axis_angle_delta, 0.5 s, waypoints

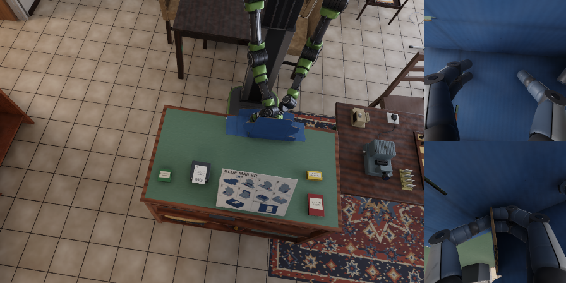R 549 -89 6, 33 -6 -94, 42 90 8, 0, tips 0 -12 126, 12 2 129, -12 1 128. L 542 55 22, 58 6 -81, 1 -100 -7, 76, tips 0 47 145, 12 -46 147, -12 -46 146. Base. Camera 1498 -374 1797, -43 1 -90, -9 99 5

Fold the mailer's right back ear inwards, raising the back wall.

right position: -0.2 -0.1 -1.4; rotation: 0.37 0.93 0.00 0.8; gripper: 0.0; thumb: 0.0 1.4 -0.9; index: 0.0 -1.3 -0.9; middle: 0.0 -1.2 -0.7
left position: -0.3 0.1 -1.6; rotation: -0.04 0.87 -0.50 1.0; gripper: 6.1; thumb: 0.0 -0.1 0.1; index: 0.0 0.0 0.0; middle: 0.0 1.0 0.2
base: 0.1 0.0 0.0
